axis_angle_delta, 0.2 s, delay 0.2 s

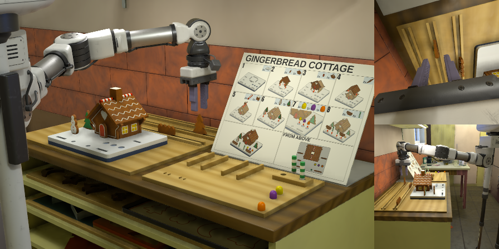R 855 -119 956, 0 0 -100, -99 16 0, 32. Base. Camera -602 -1051 1360, 80 54 -26, 55 -83 -2

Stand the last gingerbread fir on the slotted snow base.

position: 0.0 0.1 -3.9
